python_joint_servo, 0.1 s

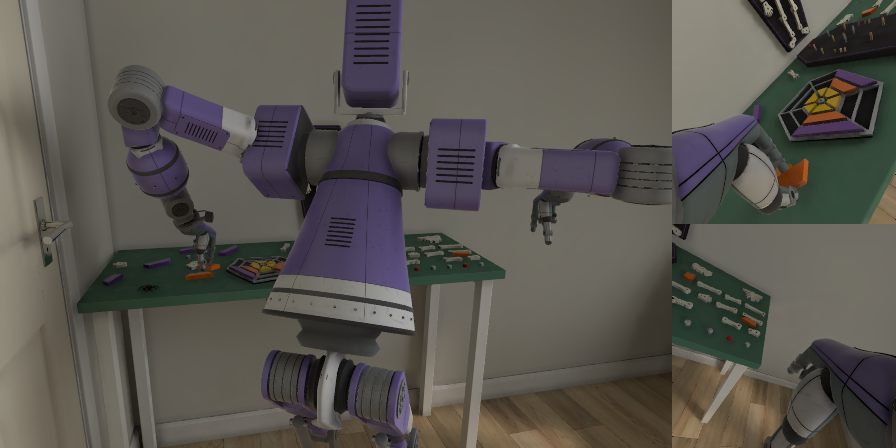R joints 115 113 -90 129 84 -50 8, 360 -406 161, 0 0 -100, 98 17 0, 72, tips 15 -12 123, 15 106 124, 6 44 74, -10 40 66. L joints 83 142 -116 134 22 1 53, 143 455 58, 0 0 -100, -99 -12 0, 9, tips 15 -29 124, 16 -62 125, 7 -45 63, -10 -43 56. Torso joints 405. Base. Camera -866 -209 469, 93 27 -25, 28 -96 1
right.servo_j([2.011, 1.973, -1.575, 2.257, 1.467, -0.874, 0.142])
right.gripper.move(0.072)
right.move_thumb(0.015, -0.012, 0.123)
right.move_index(0.015, 0.106, 0.124)
right.move_middle(0.006, 0.044, 0.074)
right.move_ring(-0.010, 0.040, 0.066)
left.servo_j([1.452, 2.473, -2.023, 2.334, 0.392, 0.010, 0.920])
left.gripper.move(0.009)
left.move_thumb(0.015, -0.029, 0.124)
left.move_index(0.016, -0.062, 0.125)
left.move_middle(0.007, -0.045, 0.063)
left.move_ring(-0.010, -0.043, 0.056)
torso.move(0.405)
base.move(0.000, 0.000, 0.000)

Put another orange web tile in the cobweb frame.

right.servo_j([2.011, 1.973, -1.575, 2.256, 1.468, -0.873, 0.141])
right.move_middle(0.006, 0.043, 0.075)
left.servo_j([1.265, 2.360, -1.907, 2.282, 0.292, 0.224, 0.835])
left.gripper.move(0.000)
left.move_thumb(0.017, -0.044, 0.120)
left.move_index(0.018, -0.048, 0.121)
